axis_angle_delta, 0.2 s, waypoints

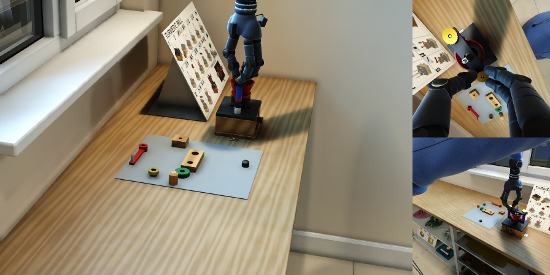R 755 -232 189, -1 0 -100, -86 51 1, 14, tips 0 -19 176, 15 15 177, -15 19 178. Base. Camera 261 1483 814, 29 -86 -42, -94 -35 6

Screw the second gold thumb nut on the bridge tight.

position: 0.0 0.1 0.5; rotation: 0.03 0.03 1.00 1.5; gripper: 1.6; thumb: 0.0 -0.2 0.0; index: 0.0 0.2 0.0; middle: 0.0 0.2 0.0
base: 0.0 0.0 0.0
